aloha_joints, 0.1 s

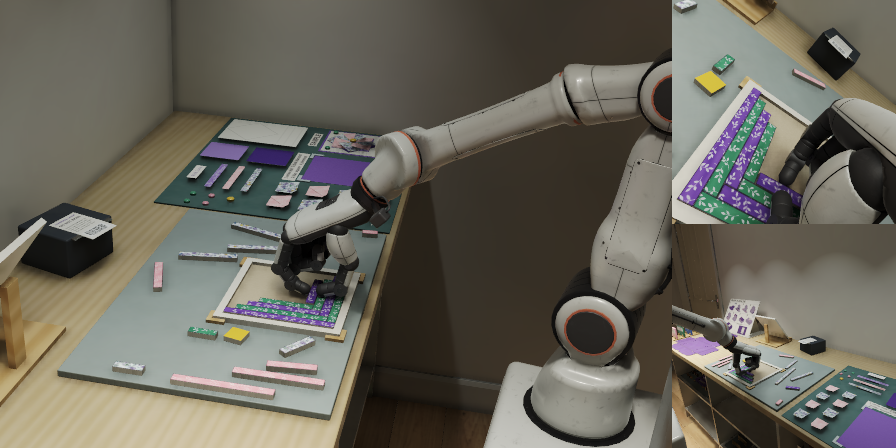R joints 8 -13 135 12 27 -35, 513 -16 23, 0 -1 -100, 100 8 0, 1, tips 24 49 155, 26 80 157, 9 64 89, -15 61 79, -31 59 72. Torso joints 321. Base. Camera 101 1226 782, 26 -86 -43, -95 -32 6
[0.146, -0.235, 2.353, 0.211, 0.480, -0.616, 0.01, 0.024, 0.049, 0.155, 0.026, 0.080, 0.157, 0.009, 0.064, 0.089, -0.015, 0.061, 0.079, -0.031, 0.059, 0.072, 0.321, 0.000, 0.000, 0.000]

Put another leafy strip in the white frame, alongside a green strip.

[0.146, -0.241, 2.346, 0.198, 0.495, -0.610, 0.04, 0.024, 0.046, 0.155, 0.025, 0.084, 0.157, 0.009, 0.064, 0.090, -0.015, 0.061, 0.080, -0.030, 0.059, 0.073, 0.321, 0.000, 0.000, 0.000]
